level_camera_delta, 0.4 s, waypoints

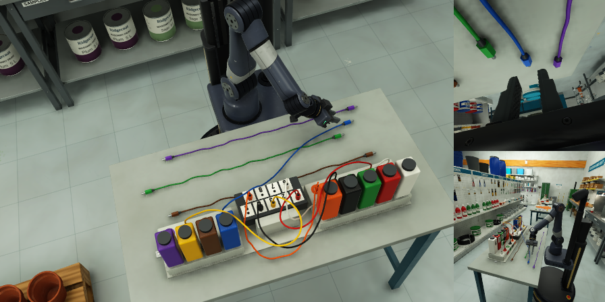R 260 1373 1020, 65 72 24, -35 0 94, 24. Base. Camera 1443, -8 83 54, 100 10 0

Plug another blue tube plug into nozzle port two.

R548553512501502499500 B500500500
